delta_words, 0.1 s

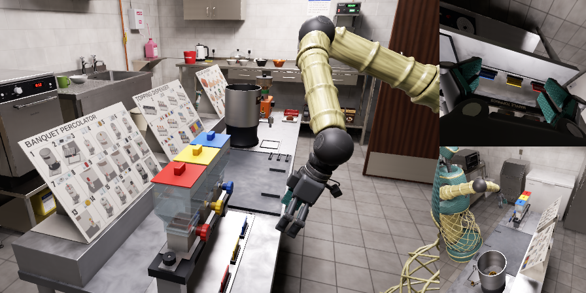R 179 473 658, -35 93 11, -29 0 -96, 112. Base. Camera 614, 0 38 93, 100 0 0

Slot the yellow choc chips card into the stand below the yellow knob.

done
